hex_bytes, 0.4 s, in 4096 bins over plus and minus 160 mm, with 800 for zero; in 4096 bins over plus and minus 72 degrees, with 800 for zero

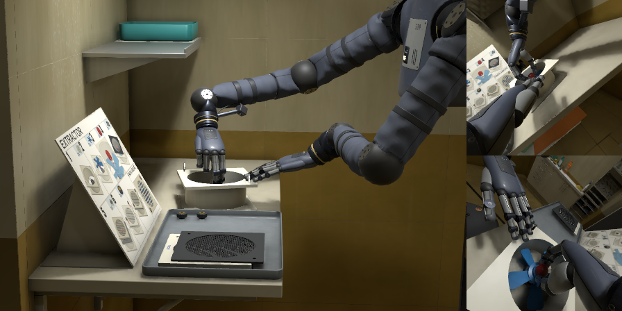R -41 499 1987, 0 100 0, 20 0 -98, 20, tips 15 29 124, 23 65 125, 7 65 125, -10 40 61, -21 40 55. L 138 527 1959, -20 97 15, 95 23 -21, 30, tips 56 -104 74, 26 -143 97, 4 -154 102, -18 -145 97, -40 -123 85. Camera 563, 0 21 98, 100 -1 0

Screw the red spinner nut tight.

8158098028027FEC49F3880083A7F17FE7E47F67F97D07F980280C7CE7F77FF7E37FF800800800800800D8280080080080080080080080080080D807811800800800
